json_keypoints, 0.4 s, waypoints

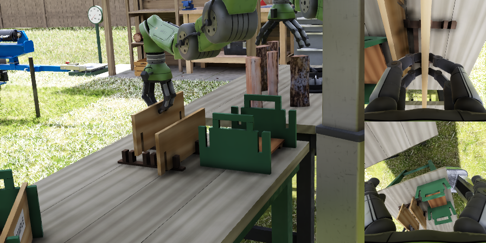R 496 -414 318, -1 1 -100, -100 -6 0, 126, tips 19 -94 133, 18 95 133, -18 94 133, -18 -95 133. L 605 65 171, 0 0 -100, 92 39 0, 5, tips 18 10 145, 18 -11 146, -18 -11 146, -18 10 146. Base. Camera -763 1074 583, 75 -60 -26, -64 -77 -6
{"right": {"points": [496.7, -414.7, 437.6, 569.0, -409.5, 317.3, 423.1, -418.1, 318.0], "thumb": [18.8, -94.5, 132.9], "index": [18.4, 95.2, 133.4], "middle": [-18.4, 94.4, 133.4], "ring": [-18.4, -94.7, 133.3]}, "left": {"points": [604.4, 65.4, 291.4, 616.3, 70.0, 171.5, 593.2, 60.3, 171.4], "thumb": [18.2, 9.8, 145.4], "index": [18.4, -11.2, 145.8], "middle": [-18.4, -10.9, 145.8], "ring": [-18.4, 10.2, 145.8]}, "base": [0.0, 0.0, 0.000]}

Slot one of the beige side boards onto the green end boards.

{"right": {"points": [496.0, -414.8, 437.8, 568.4, -409.6, 317.6, 422.6, -418.3, 318.1], "thumb": [18.9, -95.2, 132.2], "index": [18.4, 95.1, 133.5], "middle": [-18.4, 94.5, 133.4]}, "left": {"points": [572.2, 22.6, 389.4, 581.2, 26.4, 269.4, 562.7, 18.7, 269.4], "thumb": [18.2, -18.8, 127.2], "index": [18.4, 28.8, 117.0], "middle": [-18.4, 29.4, 116.6], "ring": [-18.4, -29.8, 116.9]}, "base": [0.2, 0.0, 0.000]}
